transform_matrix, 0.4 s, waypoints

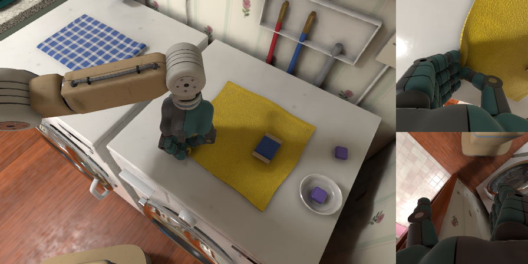R 418 -241 907, 0 0 -100, 0 100 0, 156, tips 0 -96 181, 43 93 184, 14 93 184, -14 93 184, -43 93 184. L 495 364 877, 0 0 -100, 94 -33 0, 0, tips 0 9 175, 43 -14 182, 14 -14 182, -14 -15 182, -43 -14 182. Camera 464 22 1492, 8 51 -86, 99 -16 0
right matrix: -1.000 0.000 -0.002 0.418 0.000 1.000 -0.002 -0.241 0.002 -0.002 -1.000 0.907; gripper: 0.156; thumb: 0.000 -0.096 0.181; index: 0.043 0.093 0.184; middle: 0.014 0.093 0.184; ring: -0.014 0.093 0.184; little: -0.043 0.093 0.184
left matrix: 0.329 0.944 0.005 0.495 0.944 -0.329 -0.001 0.364 0.000 0.005 -1.000 0.877; gripper: 0.000; thumb: 0.000 0.009 0.175; index: 0.043 -0.014 0.182; middle: 0.014 -0.014 0.182; ring: -0.014 -0.015 0.182; little: -0.043 -0.014 0.182

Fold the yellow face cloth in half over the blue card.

right matrix: -1.000 0.000 -0.001 0.418 0.000 1.000 -0.001 -0.241 0.001 -0.001 -1.000 0.907
left matrix: 0.330 0.944 0.017 0.503 0.944 -0.330 -0.005 0.363 0.001 0.017 -1.000 0.893; thumb: 0.000 0.002 0.173; index: 0.043 -0.008 0.180; middle: 0.014 -0.008 0.180; ring: -0.014 -0.008 0.180; little: -0.043 -0.008 0.180
